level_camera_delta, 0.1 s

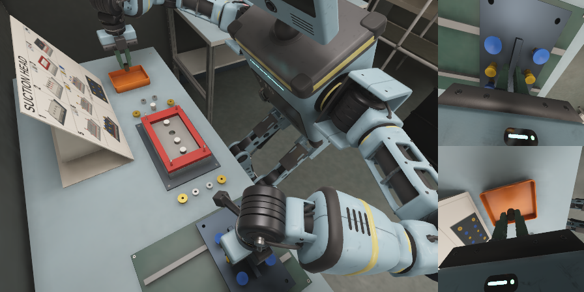R -309 509 751, 0 100 0, 87 0 50, 17. L 87 551 133, 0 100 -1, 86 0 50, 12. Base. Camera 589, 5 79 61, 100 -6 0

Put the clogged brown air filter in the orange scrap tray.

R500507500500500500494 L500500500500500500488 B500500500
